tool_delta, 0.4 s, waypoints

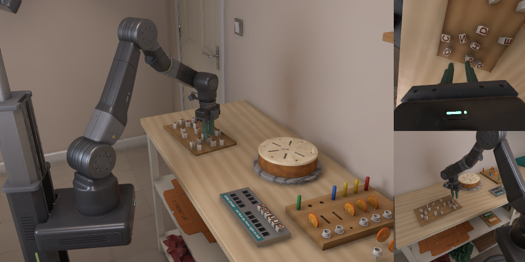R 20 723 1528, 0 100 0, 61 0 79, 27. Base. Camera 802, -2 42 91, 100 4 0

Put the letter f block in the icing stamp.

R631586515500500482500 B500500500
